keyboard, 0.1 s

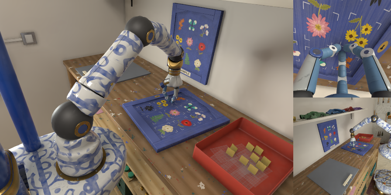R 152 544 854, 2 100 -4, -28 4 96, 7, tips 0 -12 147, 10 6 146, -10 6 146. Base. Camera 593, 2 53 85, 100 -3 0

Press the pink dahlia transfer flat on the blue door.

> d4 f1 s12 i1 e3
